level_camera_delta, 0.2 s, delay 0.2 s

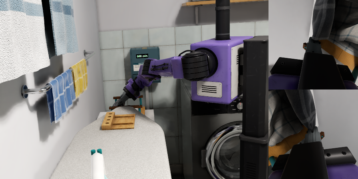R -107 494 1895, -75 66 -1, -66 -75 4, 4. L -115 492 1768, -75 65 11, 65 76 -3, 2. Base. Camera 612, -2 23 97, 100 7 0

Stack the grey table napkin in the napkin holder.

R531520498501500500503 L532520498499499500498 B500500500
